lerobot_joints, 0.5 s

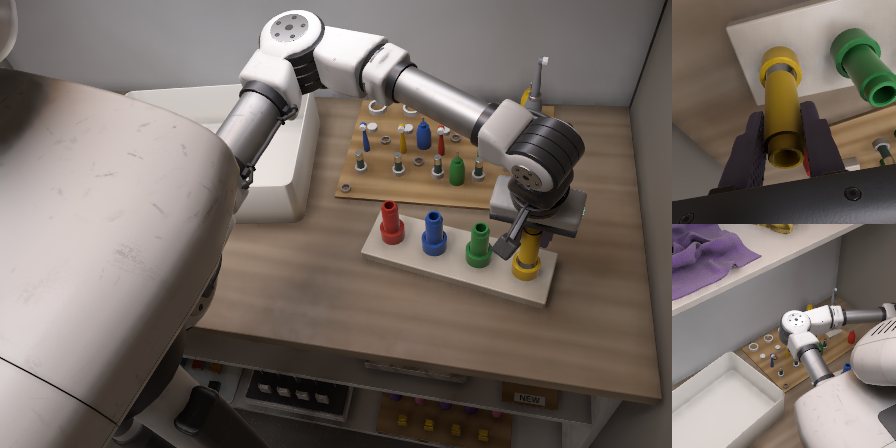R joints -4 98 91 114 95 90 71, 562 -363 119, 22 -1 -97, 1 100 -1, 27. Torso joints 627. Base. Camera 52 -391 800, 51 36 -78, 40 -90 -16
{"j1.pos": -3.9, "j2.pos": 98.0, "j3.pos": 90.9, "j4.pos": 113.6, "j5.pos": 95.4, "j6.pos": 89.9, "j7.pos": 70.5, "grip.pos": 25, "t1.pos": 627.4, "forward.pos": 0.0, "left.pos": 0.0, "turn_left.pos": 0.0}

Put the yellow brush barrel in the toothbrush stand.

{"j1.pos": -3.9, "j2.pos": 96.8, "j3.pos": 93.0, "j4.pos": 113.6, "j5.pos": 97.4, "j6.pos": 88.5, "j7.pos": 70.2, "grip.pos": 0, "t1.pos": 627.3, "forward.pos": -0.2, "left.pos": 0.1, "turn_left.pos": 0.0}
